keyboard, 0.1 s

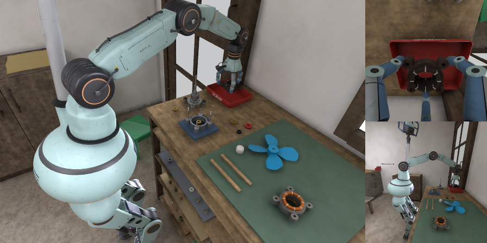R 248 588 1019, 0 100 0, -2 0 100, 94, tips 0 -56 147, 47 27 146, -48 27 147. Base. Camera 666, 1 63 77, 100 -1 0

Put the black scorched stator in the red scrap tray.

> x15
